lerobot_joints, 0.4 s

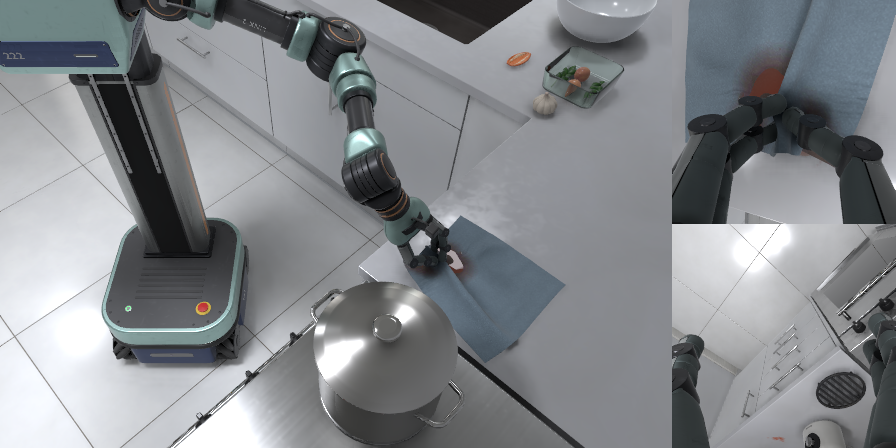R joints 102 -23 14 5 -115 -66, 629 8 1237, 0 0 -100, 0 100 0, 126, tips 0 -75 146, 12 74 147, -12 74 147. L joints 0 69 85 -145 80 -51, 436 722 937, 10 55 -83, 66 -66 -36, 0, tips 0 7 144, 12 -6 146, -12 -5 144. Torso joints 725. Camera 1037 538 1780, -63 0 -78, 0 100 0
{"right_j1.pos": 102.1, "right_j2.pos": -22.6, "right_j3.pos": 14.2, "right_j4.pos": 5.1, "right_j5.pos": -115.3, "right_j6.pos": -65.7, "right_grip.pos": 100, "right_thumb_x.pos": 0.0, "right_thumb_y.pos": -74.9, "right_thumb_z.pos": 145.6, "right_index_x.pos": 11.5, "right_index_y.pos": 73.6, "right_index_z.pos": 146.7, "right_middle_x.pos": -11.5, "right_middle_y.pos": 73.6, "right_middle_z.pos": 146.7, "left_j1.pos": -0.3, "left_j2.pos": 68.5, "left_j3.pos": 84.9, "left_j4.pos": -145.0, "left_j5.pos": 79.8, "left_j6.pos": -51.2, "left_grip.pos": 0, "left_thumb_x.pos": 0.0, "left_thumb_y.pos": 7.5, "left_thumb_z.pos": 144.5, "left_index_x.pos": 11.5, "left_index_y.pos": -6.3, "left_index_z.pos": 146.0, "left_middle_x.pos": -11.5, "left_middle_y.pos": -4.9, "left_middle_z.pos": 144.1, "t1.pos": 724.7}

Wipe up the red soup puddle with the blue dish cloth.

{"right_j1.pos": 102.1, "right_j2.pos": -22.6, "right_j3.pos": 14.2, "right_j4.pos": 5.1, "right_j5.pos": -115.3, "right_j6.pos": -65.7, "right_grip.pos": 100, "right_thumb_x.pos": 0.0, "right_thumb_y.pos": -74.9, "right_thumb_z.pos": 145.6, "right_index_x.pos": 11.5, "right_index_y.pos": 73.6, "right_index_z.pos": 146.8, "right_middle_x.pos": -11.5, "right_middle_y.pos": 73.6, "right_middle_z.pos": 146.8, "left_j1.pos": -1.8, "left_j2.pos": 68.9, "left_j3.pos": 87.6, "left_j4.pos": -145.0, "left_j5.pos": 91.0, "left_j6.pos": -51.9, "left_grip.pos": 0, "left_thumb_x.pos": 0.0, "left_thumb_y.pos": 5.9, "left_thumb_z.pos": 143.9, "left_index_x.pos": 11.5, "left_index_y.pos": -6.2, "left_index_z.pos": 146.1, "left_middle_x.pos": -11.5, "left_middle_y.pos": -0.5, "left_middle_z.pos": 142.1, "t1.pos": 724.7}
